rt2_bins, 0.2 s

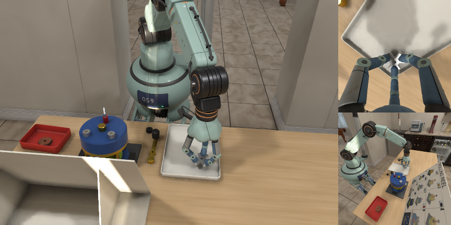R 515 283 36, 0 -1 -100, -44 90 -1, 24, tips 0 -20 146, 17 10 146, -18 10 146. Base. Camera 1197 334 661, -80 -18 -57, -22 98 0

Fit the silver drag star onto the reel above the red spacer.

0 129 123 165 128 128 143 238 128 128 128 128 128 128 128 128 128 128 128 128
